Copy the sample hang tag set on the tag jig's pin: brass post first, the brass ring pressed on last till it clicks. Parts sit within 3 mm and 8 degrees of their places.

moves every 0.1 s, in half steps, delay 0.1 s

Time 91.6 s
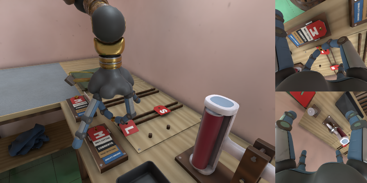C527 R577511287500600500451500587196t500390679i609500679m500609679r391500679e525455198 L480576352501600500417501556013t500516662i637500665m500483662r364500666e441488447

L445506488e492512501
L461508491
L476508496
L486510499
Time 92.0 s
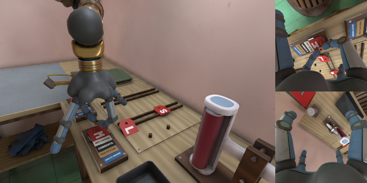C527 R577511287500600500451500587196t500390679i609500679m500609679r391500679e526455198 L469578350500600500417500556013t500516662i637500665m500483662r363500665e438491448

L492510499
L496506500
L498504500
hold
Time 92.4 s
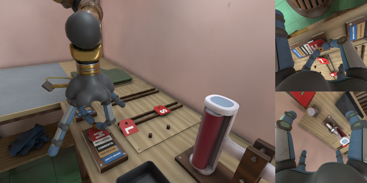C527 R577511287500600500451500587196t500390679i609500679m500609679r391500679e526455198 L468580350500600500417500556013t500516662i637500665m500483662r363500665e438492448

L498500502
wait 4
L498500500
L498502500
L496504500502500500500
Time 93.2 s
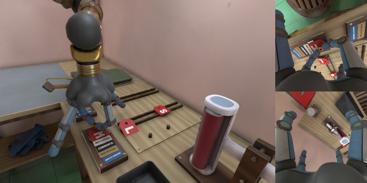C527 R577511287500600500451500587196t500390679i609500679m500609679r391500679e526455198 L468581350500600500417500556013t500516662i637500665m500483662r363500665e438492448

hold
L498502502
L498504502
L496506500
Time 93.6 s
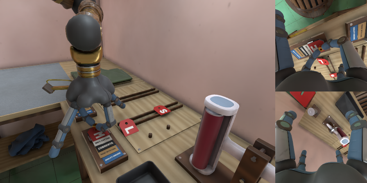C527 R577511287500600500451500587196t500390679i609500679m500609679r391500679e526455198 L468581350500600501417499556013t500516662i637500665m500483662r363500665e438493447

L496508500
L498506502
L498504502
L498504500m500501500
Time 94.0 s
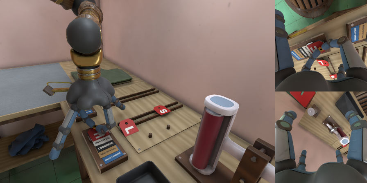C527 R577511287500600500451500587196t500390679i609500679m500609679r391500679e526455198 L468583350500600501417499556013t500516662i637500665m500483662r363500665e438494447

hold
hold
hold
Lm500501500r498500498
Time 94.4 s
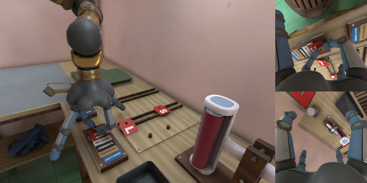C527 R577511287500600500451500587196t500390679i609500679m500609679r391500679e526455198 L468584350500600501417499556013t500516662i637500665m500483663r363500665e438494447

Lt500501500m500500499r499500500
Lm500499500
Lt500502500m500498500r499500499
Lt500503500m500497500r500500501
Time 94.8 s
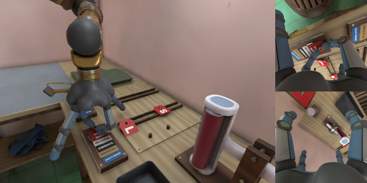C527 R577511287500600500451500587196t500390679i609500679m500609679r391500679e526455198 L468584350500600501417499556015t500517663i637500665m500482663r364500666e438494447

Lt500505500i503500498m500495500r497500498
Lt500505500i506500495r494500495
Li507500494r494500495
Lr495500495
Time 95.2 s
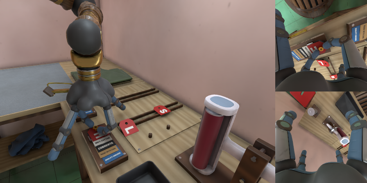C527 R577511287500600500451500587196t500390679i609500679m500609679r391500679e526455198 L468584350500600501417499556025t500522663i641500662m500478663r361500664e438494447

Li505500496r495500496
L498496502
L498492502i505500496
L498490500r495500496
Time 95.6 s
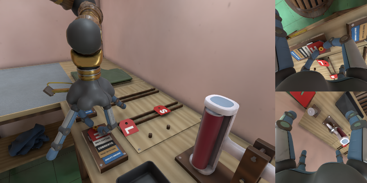C527 R577511287500600500451500587196t500390679i609500679m500609679r391500679e526455198 L468583350500600501417499556026t500523663i644500659m500477663r358500661e438494447

L498488500i501500499r496500496
L498486502i501500499r497500497
L498488502498500498500
hold
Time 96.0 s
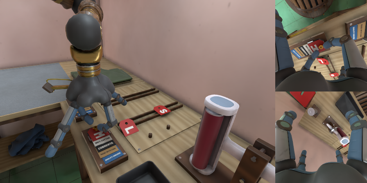C527 R577511287500600500451500587196t500390679i609500679m500609679r391500679e526455198 L468581350500600501417500556026t500523663i644500659m500477663r354500658e438493447

hold
hold
L498498500t500498500m500503500
Lt500495500m500505500
Lm500505500
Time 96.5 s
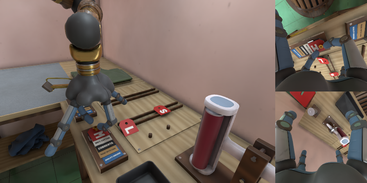C527 R577511287500600500451500587196t500390679i609500679m500609679r391500679e526455198 L468580350500600500417500556024t500522663i644500659m500478663r354500657e437493448

Lt500495500m500505499
Lt500495500m500505499
Lt500495500m500505500
Lt500495500m500505500
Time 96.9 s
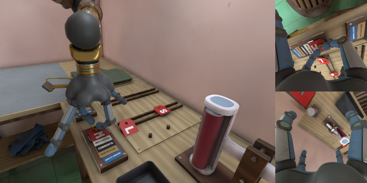C527 R577511287500600500451500587196t500390679i609500679m500609679r391500679e526455198 L468580350500600500417500556011t500515663i644500659m500484662r354500657e437493448

Lt500495500m500505500
Lt500495500m500505500
Lt500495500m500505500
Lt500496500m500505500
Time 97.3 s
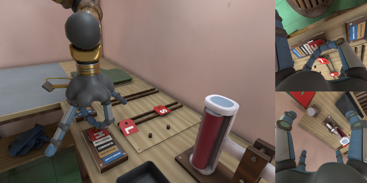C527 R577511287500600500451500587196t500390679i609500679m500609679r391500679e526455198 L468580350500600500417500556000t500509663i644500659m500490663r354500657e437493448

Lt500499499i500500499m500502498r502500502
Lt500498499i499500501m500503498r505500504
Li498500501r507500506
Lt500498499i499500500m500503498
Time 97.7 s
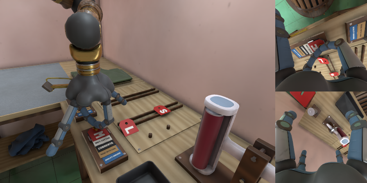C527 R577511287500600500451500587196t500390679i609500679m500609679r391500679e526455198 L468580350500600500417500556000t500508663i642500662m500491663r357500660e437493448

Lr504500504
L498502500i496500503r503500502
L498504500
L496506502r501500500
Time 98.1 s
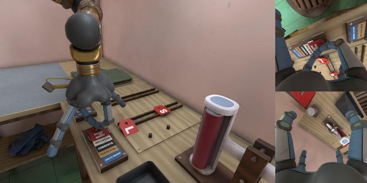C527 R577511287500600500451500587196t500390679i609500679m500609679r391500679e526455198 L468581350500600500417500556000t500507663i639500663m500491663r362500665e437493448

L496508502r501500500
L498508500i499500501
L498506500
L498508500
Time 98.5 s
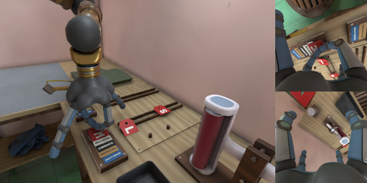C527 R577511287500600500451500587196t500390679i609500679m500609679r391500679e526455198 L468582350500600500417500556000t500507663i637500665m500491663r364500665e437494448

L498512502
L496514502
L496516502
L496520502
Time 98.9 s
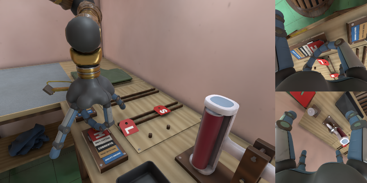C527 R577511287500600500451500587196t500390679i609500679m500609679r391500679e526455198 L468582350501600500417501556000t500507661i637500665m500491661r364500665e437494448

L496522502
L496524500e504506494
L496526500
L498500500500500500500
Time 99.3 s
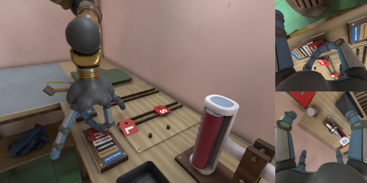C527 R577511287500600500451500587196t500390679i609500679m500609679r391500679e526455198 L468583350501600500417501556000t500507660i637500665m500492660r364500665e437494448

hold
hold
hold
hold
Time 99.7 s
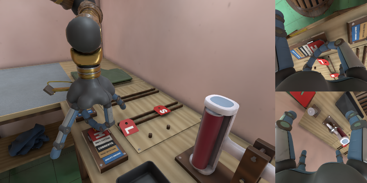C527 R577511287500600500451500587196t500390679i609500679m500609679r391500679e526455198 L468582350501600500417501556000t500507662i637500665m500491662r364500665e437493448

L496504502
hold
L494500502500500502500t500504503i501500499m500498502r498500499
L494492502t500521512i505500496m500480511r495500497
L494480502t500540516i508500493m500460515r491500494
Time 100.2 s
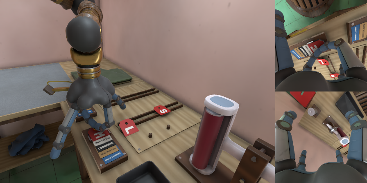C527 R577511287500600500451500587196t500390679i609500679m500609679r391500679e526455198 L468582350500600500417500556000t500508662i637500665m500491663r364500665e437493448

L492468501t500540514i508500493m500458514r492500494
L487452507t500530507m500470508
L481434515t500513502i503500498
L477426518t500506501m500495501
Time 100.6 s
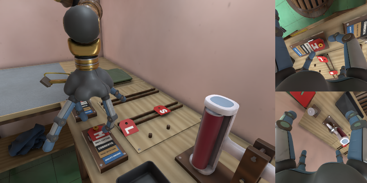C527 R577511287500600500451500587196t500390679i609500679m500609679r391500679e526455198 L467575351500600500417500556079t500550679i645500658m500451678r354500658e437490449

L472424522t500501499m500498500e484452525
L476436522
L481454517
L485470511
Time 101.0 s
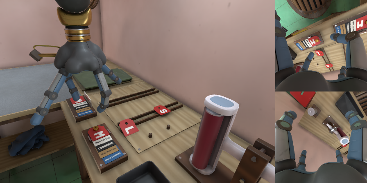C527 R577511287500600500451500587196t500390679i609500679m500609679r391500679e526455198 L462559355501600500417501556089t500555679i646500657m500445679r354500658e433481455

L490480505
L496488504
hold
hold
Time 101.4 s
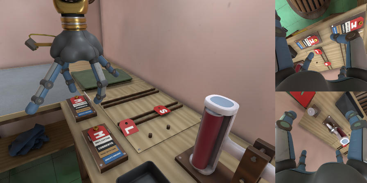C527 R577511287500600500451500587196t500390679i609500679m500609679r391500679e525455198 L460554357500600500417500556090t500555679i646500657m500445679r354500658e432478457

hold
hold
hold
hold
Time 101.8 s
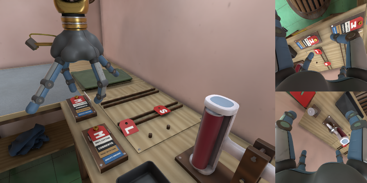C527 R577511287500600500451500587196t500390679i609500679m500609679r391500679e526455198 L460554357500600500417500556090t500555679i646500657m500445679r354500658e432478457

hold
hold
hold
hold
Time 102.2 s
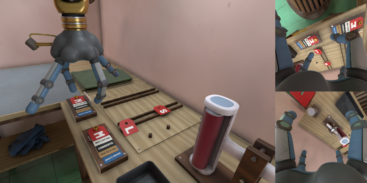C527 R577511287500600500451500587196t500390679i609500679m500609679r391500679e526455198 L460554357500600500417500556090t500555679i646500657m500445679r354500658e432478457

done
